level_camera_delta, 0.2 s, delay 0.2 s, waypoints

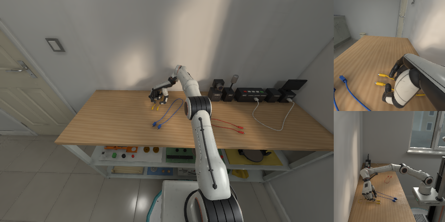R -70 588 660, -13 86 -49, -96 1 28, 11, tips 24 43 155, 25 90 156, 9 61 106, -14 57 94, -30 55 85. Base. Camera 614, 0 71 71, 100 0 0

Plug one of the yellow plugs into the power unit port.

R497516467501477509499i500500500m500500500r500500499l500500500 B500500500
